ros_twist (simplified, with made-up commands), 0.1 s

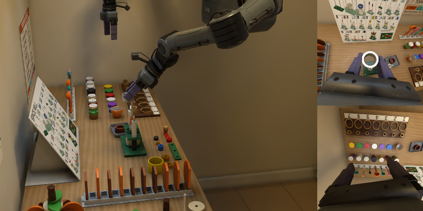R 361 -534 344, 0 0 -100, 0 100 0, 94. L 489 59 265, 59 -32 -74, -48 -88 0, 45. Base. Camera 1014 1463 868, -38 -83 -40, -91 41 1

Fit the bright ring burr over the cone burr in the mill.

right_twist: {linear: {x: 0.000, y: 0.000, z: 0.000}, angular: {x: 0.00, y: 0.00, z: 0.00}}
right_gripper: {position: 0.094}
left_twist: {linear: {x: -0.098, y: -0.139, z: 0.007}, angular: {x: -0.01, y: -0.01, z: 0.53}}
left_gripper: {position: 0.035}
cmd_vel: {linear: {x: 0.000, y: 0.000}, angular: {z: 0.00}}
